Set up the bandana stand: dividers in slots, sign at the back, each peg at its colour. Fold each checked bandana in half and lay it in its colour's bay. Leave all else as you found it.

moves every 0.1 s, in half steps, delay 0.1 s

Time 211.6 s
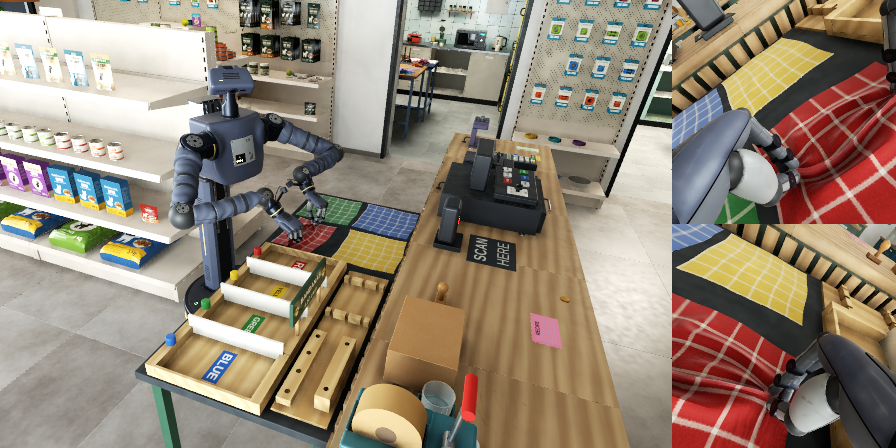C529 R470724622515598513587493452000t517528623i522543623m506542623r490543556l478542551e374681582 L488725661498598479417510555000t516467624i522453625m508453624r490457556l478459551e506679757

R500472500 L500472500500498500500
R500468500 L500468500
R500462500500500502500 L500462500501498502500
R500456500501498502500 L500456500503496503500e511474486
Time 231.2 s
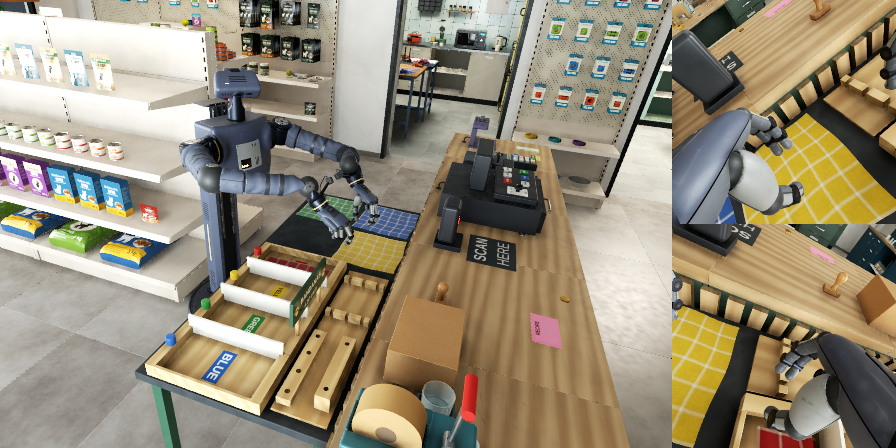C529 R516694580513598514585497447040t515519624i524574626m506574625r490540566l479539559e409639570 L537694617493598483415503552040t515480624i523425625m506425625r490460566l479461559e520666718

B511501548
B509501537
R497498497 L497500497 B506500525
B503500512
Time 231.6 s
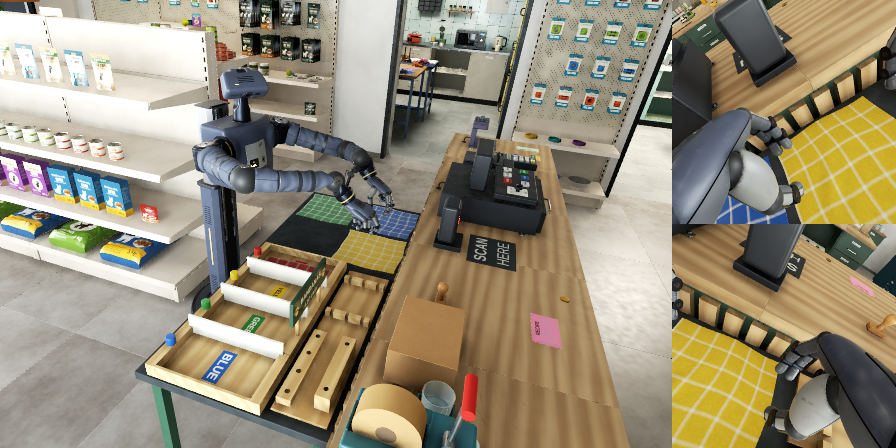C529 R536694598510598516592497461040t515519624i524574626m506574625r490540566l479539559e433639572 L552694637496598482408503539040t515480624i523425625m506425625r490460566l479461559e520666734

R495498495 L495498497
hold
R498500500 L499498498
hold
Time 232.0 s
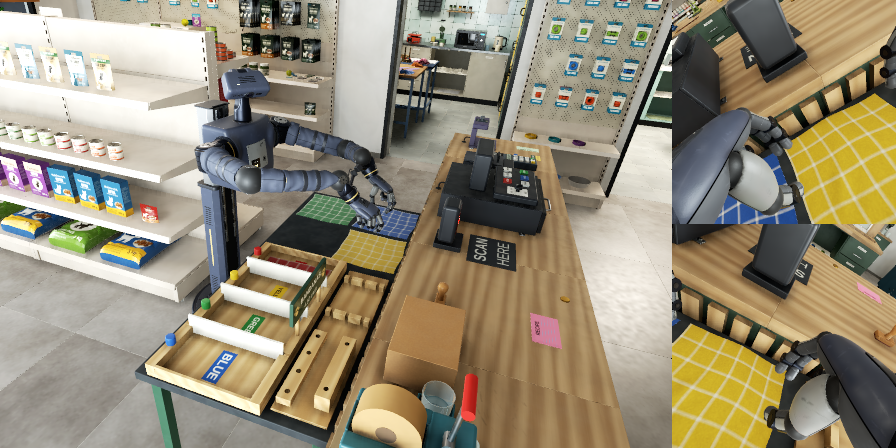C529 R538694599510598516593496463040t515519624i524574626m506574625r490540566l479539559e435639572 L553694640496598482407503537040t515480624i523425625m506425625r490460566l479461559e520666736

hold
hold
hold
R498506500 L498506500
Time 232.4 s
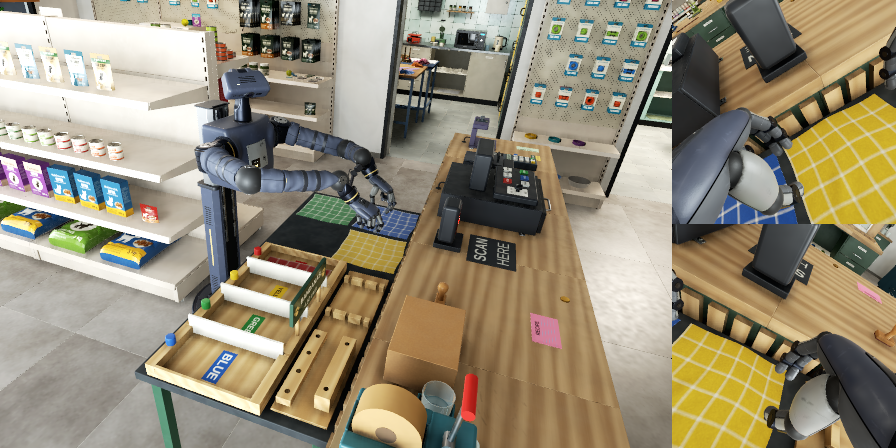C529 R538694599510598516593496463040t515519624i524574626m506574625r490540566l479539559e435639572 L553694639496598482407503537040t515480624i523425625m506425625r490460566l479461559e520666736

R498518500 L500518500
R499534498 L499532498
R499546496 L499544496
R497558495 L497560495
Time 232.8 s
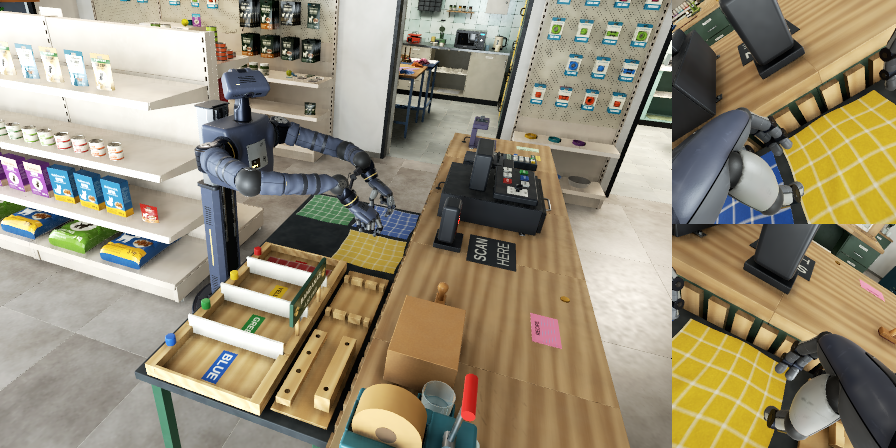C529 R538699599510598516593497463040t515519624i524574626m506574625r490540566l479539559e435641572 L553699639496598482407503537040t515480624i523425625m506425625r490460566l479461559e519668736

R497568495500502500500 L497568495500502500500
R497572495e504530501 L499572496
R497572497e505530505 L499570496
R497564497e501532502 L497564495
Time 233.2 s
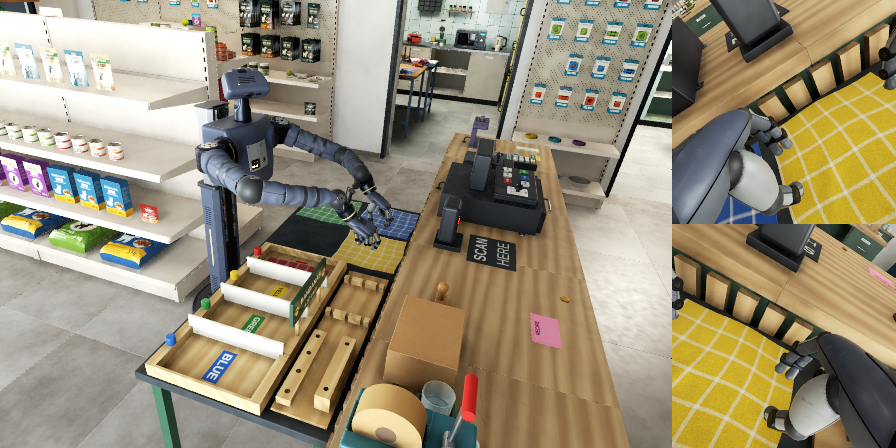C529 R538713598510598516592497462040t515519624i524574626m506574625r490540566l479539559e436648572 L553713638496598482408503538040t515480624i523425625m506425625r490460566l479461559e517675736

R497554497e503528503 L497552497e492518500
R497540497 L499542498
R499528498 L500528500
R500524500 L498522500
